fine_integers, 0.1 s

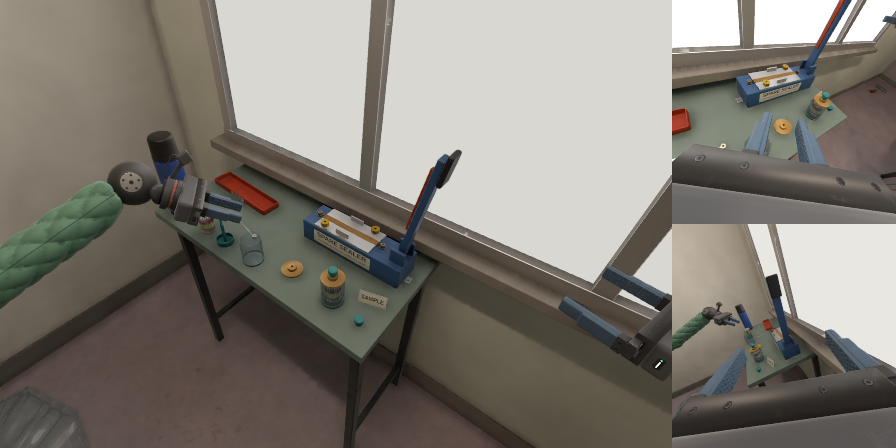R 655 -390 991, 59 80 -7, 80 -59 -5, 110. L 717 272 896, 45 -77 -45, -85 -52 3, 33. Camera 198 -157 1408, 71 26 -65, 36 -93 1
65483,-39006,99138,-17378,-8230,-15722,11000,71707,27209,89605,20171,-11055,12111,3331

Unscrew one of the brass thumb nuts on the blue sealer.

65509,-39096,99113,-17367,-8228,-15735,11000,76126,23927,89043,20909,-12182,10886,3331
